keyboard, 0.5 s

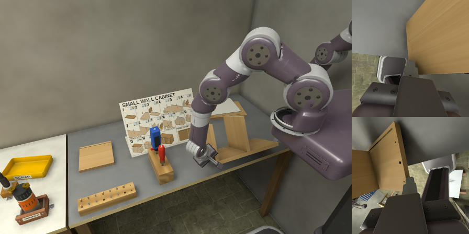R 514 761 867, -44 85 -28, 88 47 2, 0. L 154 757 725, 37 81 45, 74 -56 38, 0. Base. Camera 1659, -1 57 82, 100 2 0

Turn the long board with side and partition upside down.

R> d4 r42 s9 L> d6 r42 s11
